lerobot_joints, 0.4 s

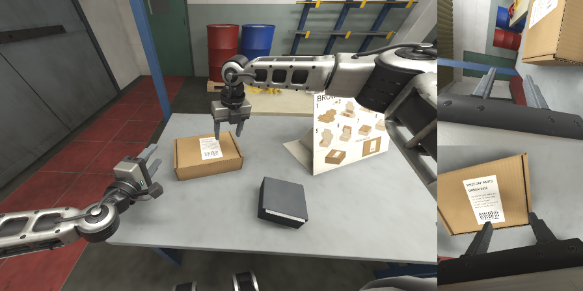R joints 98 26 -100 83 -83 81 -131, 507 -98 153, 4 5 -100, 13 -99 -4, 67. L joints 63 60 -107 131 -39 -61 17, 453 142 141, 94 -31 -14, -13 4 -99, 50. Torso joints 401. Base. Head -8 44. Camera 122 -11 479, 71 -10 -69, -14 -99 0
{"right_j1.pos": 97.7, "right_j2.pos": 26.0, "right_j3.pos": -100.1, "right_j4.pos": 83.4, "right_j5.pos": -82.6, "right_j6.pos": 80.7, "right_j7.pos": -130.8, "right_grip.pos": 61, "left_j1.pos": 63.4, "left_j2.pos": 59.6, "left_j3.pos": -106.8, "left_j4.pos": 131.4, "left_j5.pos": -39.3, "left_j6.pos": -61.0, "left_j7.pos": 17.0, "left_grip.pos": 46, "t1.pos": 401.4, "forward.pos": 0.0, "left.pos": 0.0, "turn_left.pos": 0.0, "pan.pos": -8.0, "tilt.pos": 43.9}

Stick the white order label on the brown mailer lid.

{"right_j1.pos": 99.6, "right_j2.pos": 40.0, "right_j3.pos": -99.6, "right_j4.pos": 89.5, "right_j5.pos": -82.5, "right_j6.pos": 80.0, "right_j7.pos": -138.5, "right_grip.pos": 73, "left_j1.pos": 63.3, "left_j2.pos": 59.5, "left_j3.pos": -106.8, "left_j4.pos": 131.3, "left_j5.pos": -39.4, "left_j6.pos": -61.1, "left_j7.pos": 17.0, "left_grip.pos": 46, "t1.pos": 401.7, "forward.pos": -0.1, "left.pos": 0.0, "turn_left.pos": 0.0, "pan.pos": -8.0, "tilt.pos": 43.8}
